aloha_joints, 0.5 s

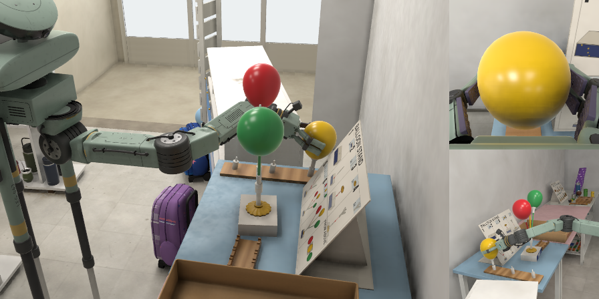R joints 9 94 -89 81 -148 71 78, 951 328 148, 90 7 -43, 8 -100 1, 104. Torso joints 618. Base. Camera 1059 -1065 877, -26 84 -48, 96 29 -2
[0.158, 1.637, -1.548, 1.414, -2.590, 1.231, 1.355, 0.86, 0.618, 0.000, 0.000, 0.000]

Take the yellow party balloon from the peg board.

[0.147, 1.678, -1.510, 1.382, -2.546, 1.239, 1.305, 0.85, 0.618, 0.000, 0.000, 0.000]
